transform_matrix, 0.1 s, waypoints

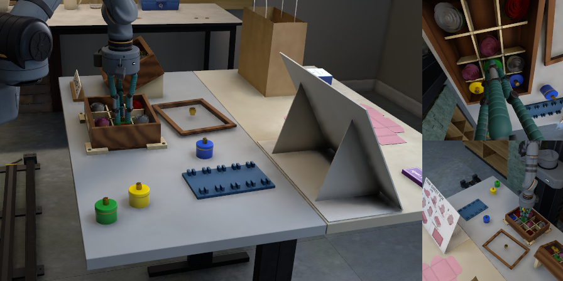R 415 171 859, 0 1 -100, 84 55 1, 18. Base. Camera 231 -1197 1435, 28 86 -42, 96 -29 5
matrix: -0.549 0.836 0.001 0.415 0.836 0.549 0.008 0.171 0.006 0.005 -1.000 0.859; gripper: 0.018
base: 0.000 0.000 0.000

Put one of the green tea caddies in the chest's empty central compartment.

matrix: -0.543 0.840 -0.002 0.415 0.840 0.543 0.002 0.171 0.002 0.000 -1.000 0.869; gripper: 0.019
base: 0.000 0.001 0.000
